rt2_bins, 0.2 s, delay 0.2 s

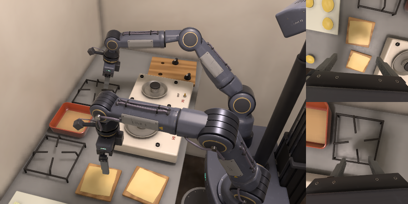R 662 -268 103, 19 3 -98, 14 -99 0, 62. L 526 202 190, 0 0 -100, 0 -100 0, 110. Base. Camera 331 791 1008, 8 -72 -68, -99 -14 3

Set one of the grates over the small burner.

0 127 128 127 128 128 128 111 128 128 128 128 128 128 0 128 128 128
